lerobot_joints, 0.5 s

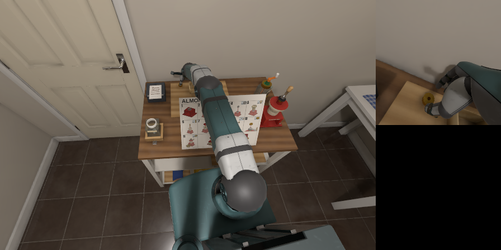R joints -1 80 44 16 24, 845 36 905, 8 25 -97, 95 -32 0, 25, tips 15 19 124, 15 75 126, 6 44 75. Torso joints 766. Base. Head -12 58. Camera 8 160 1702, 51 -11 -85, -20 -98 0
{"j1.pos": -0.6, "j2.pos": 80.1, "j3.pos": 44.0, "j4.pos": 16.5, "j5.pos": 24.0, "grip.pos": 26, "thumb_x.pos": 15.0, "thumb_y.pos": 19.1, "thumb_z.pos": 124.5, "index_x.pos": 15.0, "index_y.pos": 74.7, "index_z.pos": 125.5, "middle_x.pos": 6.5, "middle_y.pos": 43.9, "middle_z.pos": 74.6, "t1.pos": 765.6, "forward.pos": 0.0, "left.pos": 0.0, "turn_left.pos": 0.0, "pan.pos": -11.6, "tilt.pos": 58.4}

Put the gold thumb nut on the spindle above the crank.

{"j1.pos": -0.8, "j2.pos": 81.9, "j3.pos": 42.0, "j4.pos": 16.5, "j5.pos": 24.3, "grip.pos": 26, "thumb_x.pos": 15.2, "thumb_y.pos": 19.1, "thumb_z.pos": 124.5, "index_x.pos": 14.6, "index_y.pos": 75.3, "index_z.pos": 125.4, "middle_x.pos": 6.5, "middle_y.pos": 43.9, "middle_z.pos": 74.7, "t1.pos": 765.6, "forward.pos": 0.0, "left.pos": 0.0, "turn_left.pos": 0.0, "pan.pos": -11.4, "tilt.pos": 58.4}
